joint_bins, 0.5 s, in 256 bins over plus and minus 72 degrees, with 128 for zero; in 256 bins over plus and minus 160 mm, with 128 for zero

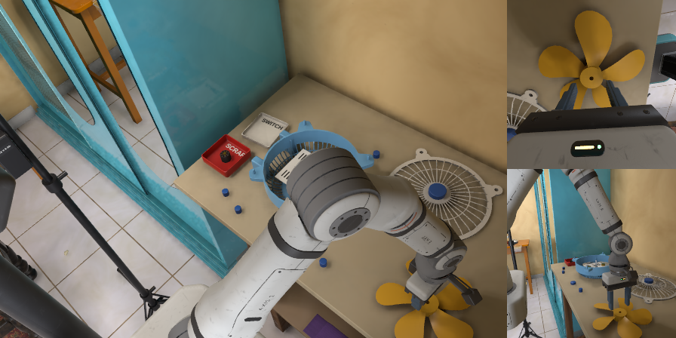R joints 26 33 118 0 28 69, 478 -200 53, 0 0 -100, -100 8 0, 55. Torso joints 521. Camera 20 -334 1095, 36 51 -78, 68 -72 -16

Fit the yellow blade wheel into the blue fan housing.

128 132 128 128 124 128 128 128
